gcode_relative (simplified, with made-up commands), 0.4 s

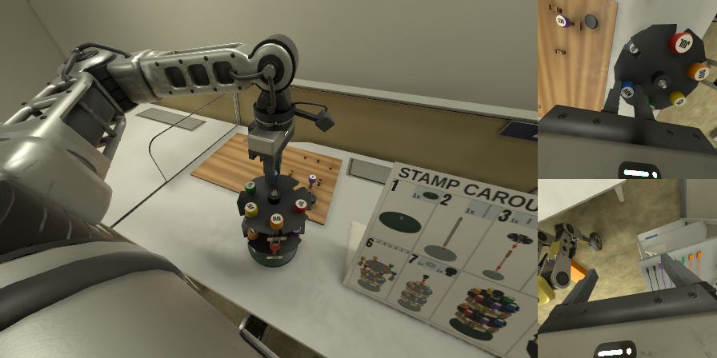R 57 -572 282, 0 0 -100, 0 -100 0, 110. L 361 187 209, 0 0 -100, -99 -12 0, 22. Base. Head 31 45. Camera 110 43 479, 61 37 -70, 52 -85 0

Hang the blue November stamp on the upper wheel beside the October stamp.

T2 G91 G1 X5.0 Y-9.0 Z-0.1 A0.0 B0.1 C16.5 S0.5
